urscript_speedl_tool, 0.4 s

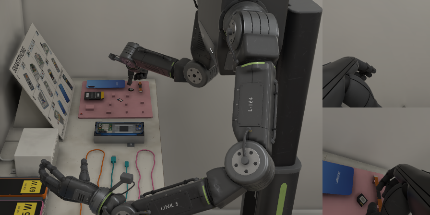R -82 927 1897, -16 98 10, 42 -3 91, 14, tips 14 21 90, 14 58 91, 5 36 62, -8 34 55, -18 34 49. L -204 722 1039, -43 -17 89, 86 23 46, 81, tips 13 10 103, 18 -89 104, 3 -89 105, -11 -90 102, -24 -88 86. Base. Camera 971, 1 48 88, 100 -3 0

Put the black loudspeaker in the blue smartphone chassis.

speedl(in_tool([0.005, 0.007, 0.008, -0.10, 0.09, 0.54]), a=5) # right
rq_move(212) # right
set_thumb([0.000, 0.000, 0.000]) # right
set_index([0.000, 0.000, 0.000]) # right
set_middle([0.000, 0.000, 0.000]) # right
set_ring([0.000, 0.000, 0.000]) # right
set_little([0.000, 0.000, 0.000]) # right
speedl(in_tool([0.000, 0.000, 0.000, 0.00, 0.00, 0.00]), a=5) # left
rq_move(0) # left
set_thumb([0.000, 0.000, 0.000]) # left
set_index([0.000, 0.000, 0.000]) # left
set_middle([0.000, 0.000, 0.000]) # left
set_ring([0.000, 0.000, 0.000]) # left
set_little([0.000, 0.000, 0.000]) # left
set_base([0.000, 0.000, 0.000])
